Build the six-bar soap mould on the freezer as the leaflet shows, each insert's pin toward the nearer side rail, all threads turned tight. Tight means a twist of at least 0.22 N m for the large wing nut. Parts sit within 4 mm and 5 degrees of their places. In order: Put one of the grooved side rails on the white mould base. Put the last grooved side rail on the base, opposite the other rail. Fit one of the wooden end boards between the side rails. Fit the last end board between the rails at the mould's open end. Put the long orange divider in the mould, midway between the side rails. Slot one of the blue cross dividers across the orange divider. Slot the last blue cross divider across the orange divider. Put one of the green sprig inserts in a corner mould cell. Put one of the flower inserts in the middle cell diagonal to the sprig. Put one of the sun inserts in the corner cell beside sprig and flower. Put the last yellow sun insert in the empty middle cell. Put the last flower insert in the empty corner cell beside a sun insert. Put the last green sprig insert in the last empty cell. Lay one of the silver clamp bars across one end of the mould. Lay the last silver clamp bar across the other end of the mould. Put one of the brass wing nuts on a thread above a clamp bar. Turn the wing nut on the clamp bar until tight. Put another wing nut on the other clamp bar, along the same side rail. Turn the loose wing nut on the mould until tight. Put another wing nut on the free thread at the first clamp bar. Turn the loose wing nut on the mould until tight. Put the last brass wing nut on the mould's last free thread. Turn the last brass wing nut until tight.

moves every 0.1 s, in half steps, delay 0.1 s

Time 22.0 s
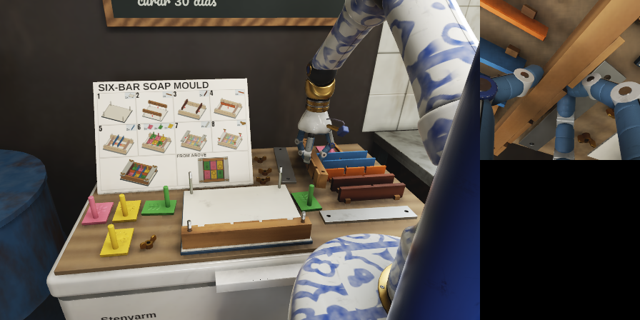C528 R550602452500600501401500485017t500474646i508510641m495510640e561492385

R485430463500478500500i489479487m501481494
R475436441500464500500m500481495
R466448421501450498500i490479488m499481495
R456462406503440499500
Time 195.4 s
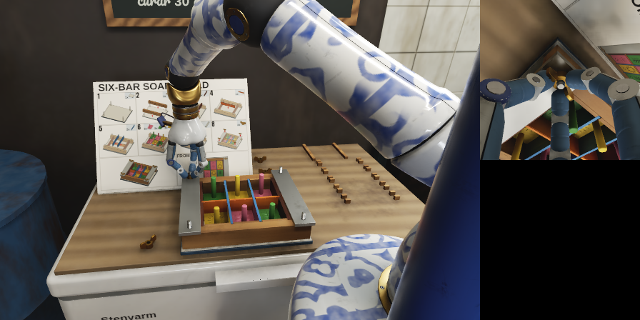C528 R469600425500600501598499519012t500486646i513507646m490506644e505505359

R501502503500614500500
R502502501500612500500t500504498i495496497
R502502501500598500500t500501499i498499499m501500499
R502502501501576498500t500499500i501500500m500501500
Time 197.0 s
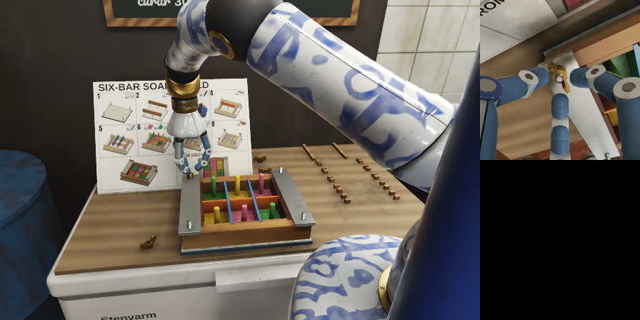C528 R469595426500600502572501431022t500479646i517510646m486508644e502505356

R503498499500384500500i501501501m497502502
R501500498500380500500m497502502
R502500501500382500500m498501501
R502500501500382500500
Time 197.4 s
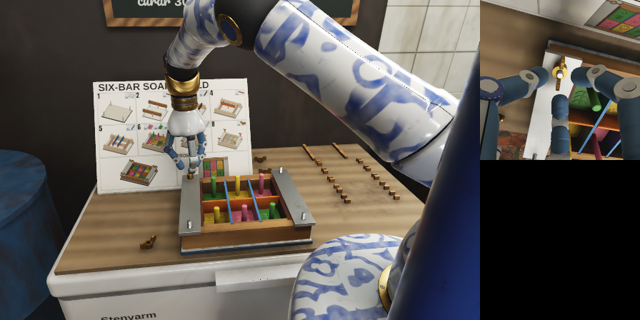C528 R469595426501600501600499508026t500479647i518511647m483510646e506502359

R502500501500380500500
R502498501500380500500
R502498501500382500500
R500498500500382500500
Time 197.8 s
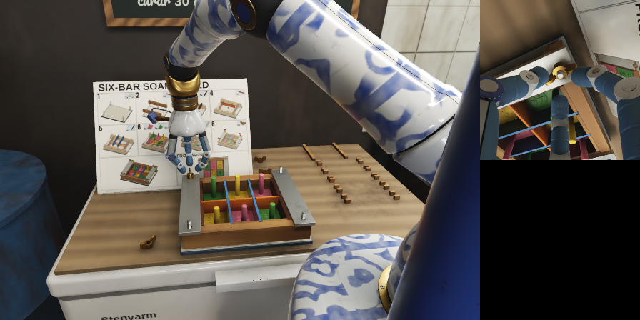C528 R469595426501600502558498582026t500479647i518511647m482510647e511500363

R500500500498380499500
R499500502498382499500
R501498503500382500500
R499500502499388502500
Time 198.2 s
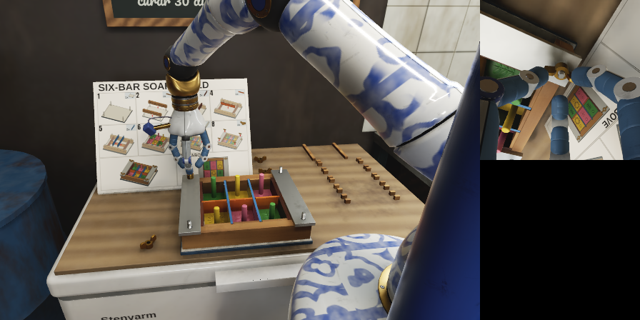C528 R469595426501600501474499597026t500479647i518511647m482510647e515498367

R500510500500420500500
R500520500500456500500t500504500i497498500m502499500
R500524500500482500500t500506500i495497500m504498500
R500524500500500500500m504498500
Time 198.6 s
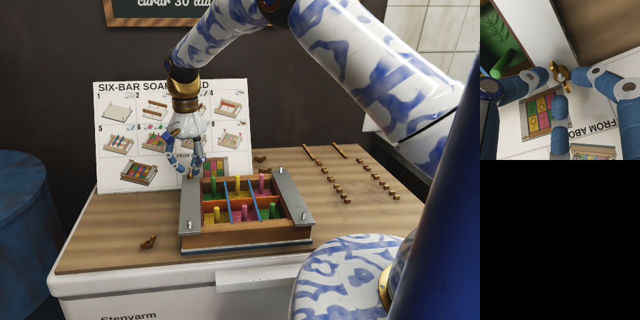C528 R469598426500600501430499572023t500481647i517510647m483510647e517499370

R502516501500532500500t500507497i491495496m509495496e485510493
R501506498500564500500t500501500i499499500m502499500
R501500498500592500500
R501500498500610500500t500499500
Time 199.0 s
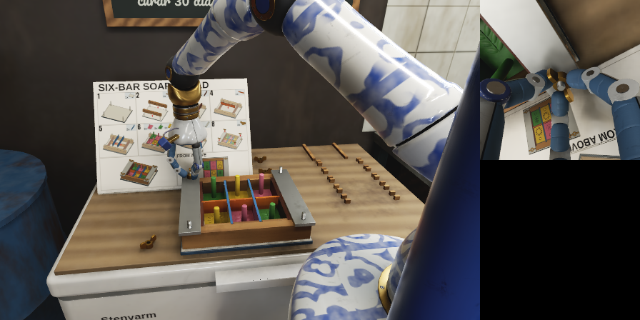C528 R469600426500600501455499590015t500485647i514508647m488507646e514501368

R498500499500616500500i498499499
R498500499500618500500
R498500499502618501500i497499499
R501500498502618501500t500501500
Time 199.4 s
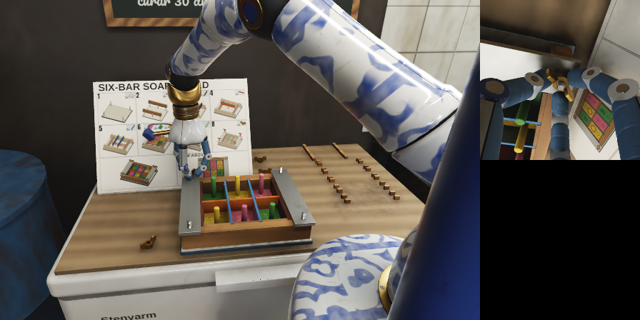C528 R469600426501600501538499592017t500483647i515508647m487508647e509502364

R498500499500618500500i497499499
R498500499500618500500t500502499e474516477
R499500502500618500500
R499500502500618500500i497498498
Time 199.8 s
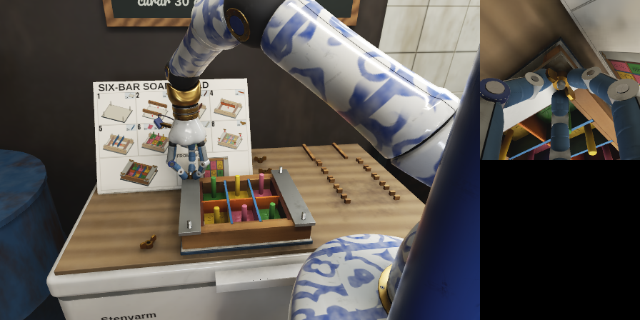C528 R469600425501600501595499531016t500484647i515508647m487508647e505505359

R500500504500620500500i496498498
R501500505501616498500
R501500505501602498500t500502499
R503500507503582499500i493499498
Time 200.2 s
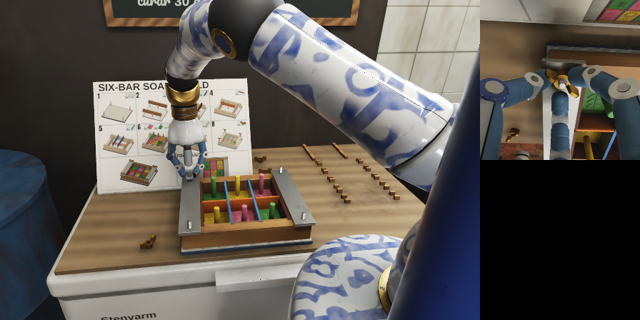C528 R468600425501600501586500449018t500484647i517508647m487508647e501508356

R508500507503548499500i491499497
R509500508500518500500t500502500i489499497
Ri488499496
Ri487499496
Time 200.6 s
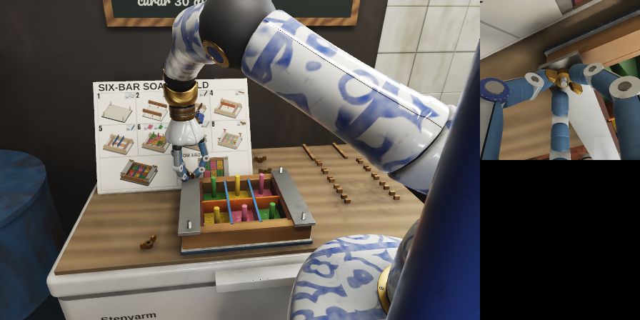C528 R468600425500600501568501427018t500484647i519507648m487508647e500509355

R510500506501504498500i486499495
R510502506501510498500i485499495
R510502506500516500500t500502499
R510500506500520500500i484499494
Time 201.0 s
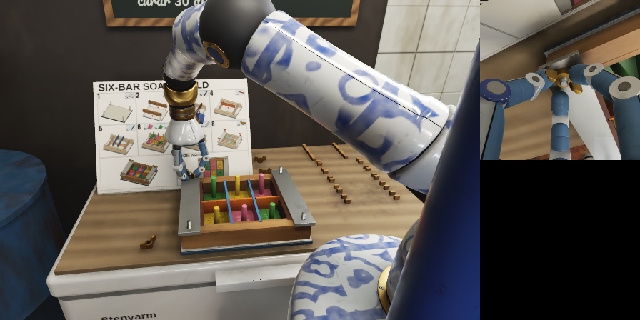C528 R468600425501600501565501424018t500484647i518508648m487508647e500509355

R512500507500522500500i483499494
Ri482499493
Ri481499493
R512502507501504498500i480499492
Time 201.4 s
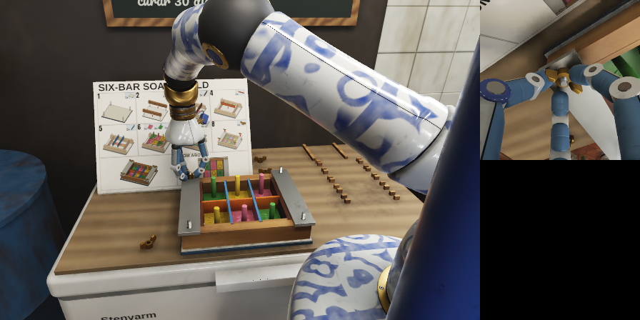C528 R467600425500600501557501418018t500484647i518508648m487508647e500509355

Ri480498492
Ri482495492
R512500507500498500500t500499499i484496492m498501500
R512500507500476500500t500495498i487497492m495503500
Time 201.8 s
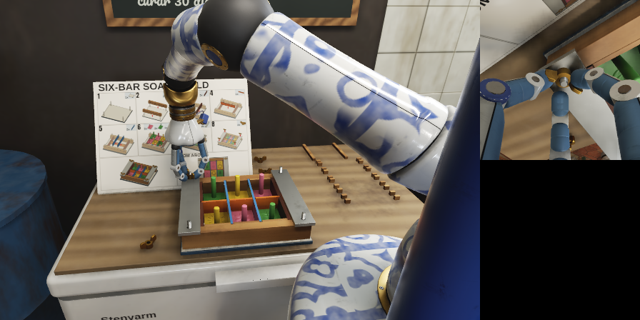C528 R467600425500600502557501418017t500484647i515511648m487508647e499509355

R512500507501452498500t500494499i488497492
R509498508501442498500t500494500i491497493e505496508
R506494506500446500500i494498495
R503488507500466500500t500496501i497499497
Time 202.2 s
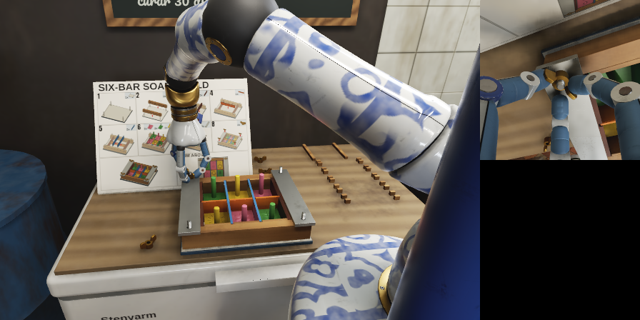C528 R469600425501600502581500441021t500479645i508511642m482510647e501508356

R502480504500486500500t500497501i500499500
R502472501t500501500i505497503m504498498
R503464499500498500500t500504499i504496502m507496497
R506460501500492500500t500503499i505498502m504497498
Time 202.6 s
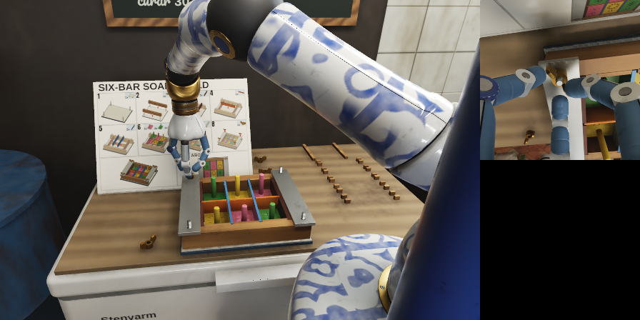C528 R469596426501600502587500450021t500477646i509509643m484510646e502505356

R514460504500480500500t500500501i507502503m498501501
R527476509500456500500t500497501i509504503m493504502
R540494515499434502500
R551504519499416502500i505502501
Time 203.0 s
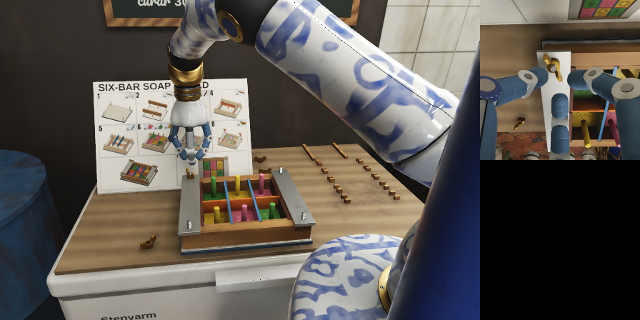C528 R473589427500600502596500472026t500477646i517510645m482510646e507500357

R559508522501406503500i502501501
R562506521502400504500
R562506521502400504500
R561506523503400502500
